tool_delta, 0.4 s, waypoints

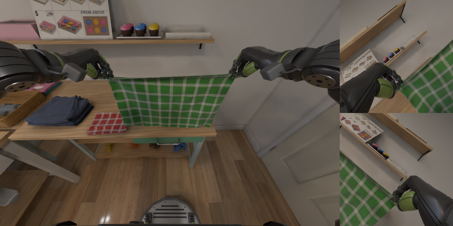R 225 193 380, -15 85 51, -24 -53 81, 0, tips 17 42 124, 22 50 126, 8 48 125, -12 47 122, -27 49 109. L -221 193 368, 10 85 52, -17 52 -83, 0, tips 16 -47 122, 27 -54 126, 4 -52 125, -12 -47 122, -27 -49 109. Base. Head 0 46. Camera 1430, 0 72 70, 100 0 0

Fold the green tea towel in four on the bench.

R508481491513500500500t503533482i496479490m498490495r500501500l500500500 L505523494487500500500t503475486i492518492m501507496r500500500l500499500 B500500500 E503500
